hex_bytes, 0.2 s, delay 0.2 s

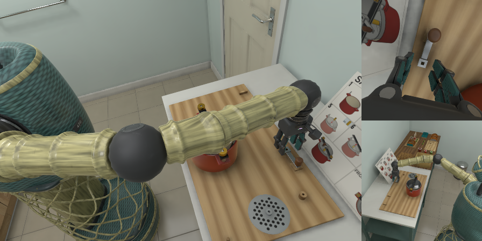R 272 692 491, 0 100 1, -97 0 -25, 49. Camera 747, -11 72 69, 99 16 0

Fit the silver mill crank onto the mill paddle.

8087FD83C800800800911
